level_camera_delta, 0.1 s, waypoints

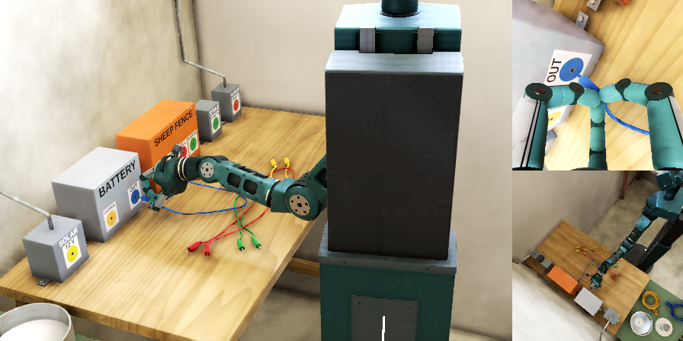R -336 934 1550, -59 76 27, 67 65 -35, 2, tips 0 -6 133, 10 6 138, -10 6 137. Base. Camera 983, -3 49 87, 100 6 0

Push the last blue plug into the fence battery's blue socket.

R489500504500499499498t500502499i492495494m508495494
